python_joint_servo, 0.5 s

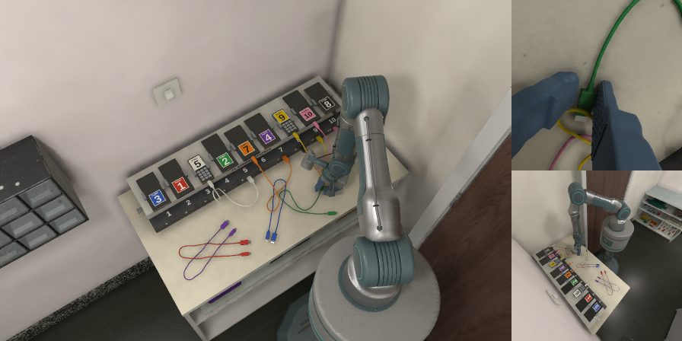R joints 29 62 119 -61 -14 86, 438 -165 812, 19 14 -97, 79 57 24, 20. Torso joints 346. Base. Camera -120 429 2403, 42 -24 -88, -55 -84 -3
arm.servo_j([0.504, 1.077, 2.081, -1.062, -0.246, 1.501])
arm.gripper.move(0.020)
torso.move(0.346)
base.move(0.000, 0.000, 0.000)

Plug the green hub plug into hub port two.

arm.servo_j([0.506, 1.087, 2.074, -1.040, -0.253, 1.480])
arm.gripper.move(0.008)
